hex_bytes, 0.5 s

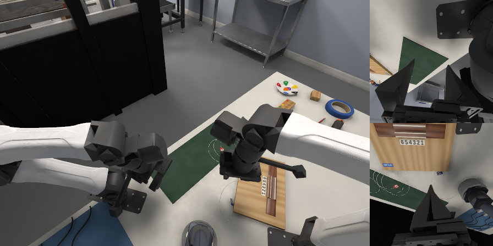R 184 511 217, -5 100 1, -11 0 -99, 0. L -118 561 233, 25 93 27, -84 6 54, 75. Camera 642, 0 76 65, 100 0 0

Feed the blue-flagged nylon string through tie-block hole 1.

80B7FE6BD83C7CD7FEFFF800800800800800800000
